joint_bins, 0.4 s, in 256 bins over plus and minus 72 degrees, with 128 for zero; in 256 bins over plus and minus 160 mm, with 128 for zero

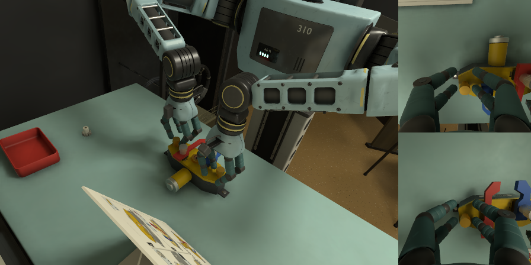R joints 105 39 -117 117 -82 70 166, 379 -118 75, -9 1 -100, 5 100 1, 26, tips 19 -21 131, 19 21 131, -19 21 131, -19 -21 131. L joints 104 22 -115 108 -88 67 -9, 417 38 75, 8 0 -100, -5 -100 0, 26, tips 19 21 131, 19 -21 131, -19 -22 131, -19 22 131. Torso joints 704. Base. Camera 796 229 524, -65 -45 -62, -64 76 12

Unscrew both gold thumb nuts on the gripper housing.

128 128 128 128 128 128 127 28 128 135 128 128 123 128 128 124 128 128 133 128 128 128 128 129 127 128 130 28 128 122 128 128 134 128 128 133 128 128 124 128 128 128 128 128
